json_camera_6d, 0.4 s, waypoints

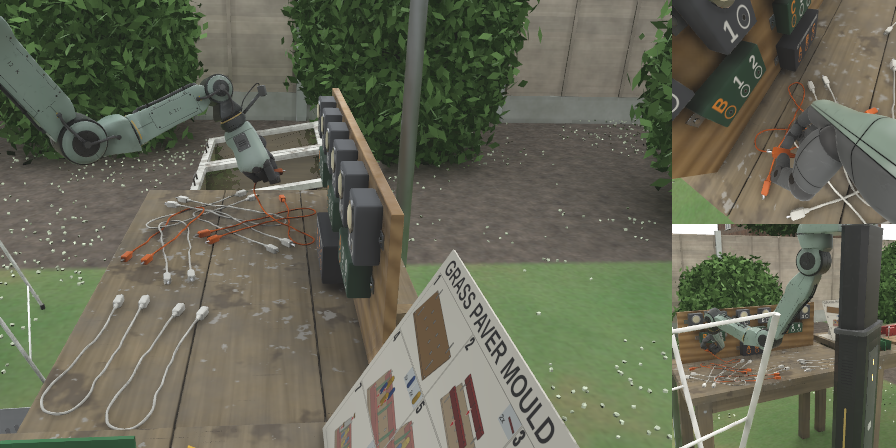R -158 -130 1628, 39 46 80, 23 79 -57, 2, tips 23 41 128, 24 70 131, 8 54 75, -13 52 67. Base. Camera 613, 3 -92 -38
{"arm": {"position": [-0.158, -0.130, 1.628], "rotation": [0.892, -0.407, -0.195, 0.234, 0.787, -0.571], "gripper": 0.002, "thumb": [0.023, 0.041, 0.128], "index": [0.024, 0.070, 0.131], "middle": [0.008, 0.054, 0.075], "ring": [-0.013, 0.052, 0.067]}, "base": [0.000, 0.000, 0.000]}

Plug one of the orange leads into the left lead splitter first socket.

{"arm": {"position": [-0.132, -0.136, 1.613], "rotation": [0.849, -0.280, -0.449, -0.011, 0.839, -0.544], "gripper": 0.001, "thumb": [0.023, 0.051, 0.124], "index": [0.027, 0.057, 0.123], "middle": [0.008, 0.054, 0.075], "ring": [-0.014, 0.053, 0.066]}, "base": [0.000, 0.000, 0.000]}
